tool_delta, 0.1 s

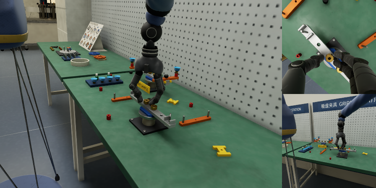R 44 339 779, 1 100 0, 97 -1 -26, 27, tips 0 -26 177, 15 24 178, -15 24 178. Base. Camera 446, 2 38 92, 100 -6 0

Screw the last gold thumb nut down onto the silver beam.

R500499499500500500498t500503500i500499500m500497500 B500500500
